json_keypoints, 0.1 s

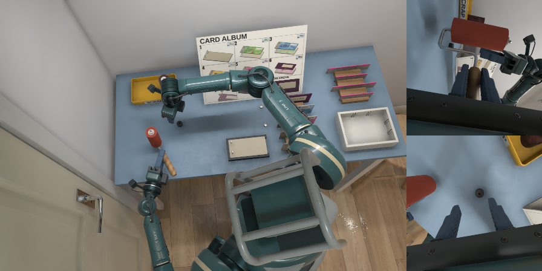R 578 -123 918, 8 5 -100, 40 -92 -1, 50. L 508 23 894, 47 -88 -6, -1 -7 100, 21. Base. Camera 46 183 2119, 29 -24 -93, -76 -65 -7
{"right": {"points": [567.8, -129.2, 1037.3, 563.7, -91.4, 918.3, 591.3, -155.3, 917.4]}, "left": {"points": [452.6, 128.8, 900.6, 508.2, 21.4, 914.4, 508.6, 24.2, 873.1]}, "base": [0.0, 0.0, 0.000]}

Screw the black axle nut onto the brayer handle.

{"right": {"points": [572.3, -134.8, 997.8, 562.7, -101.3, 877.8, 590.2, -165.2, 877.9]}, "left": {"points": [452.6, 128.6, 900.8, 508.3, 21.9, 904.6, 508.6, 23.3, 884.3]}}
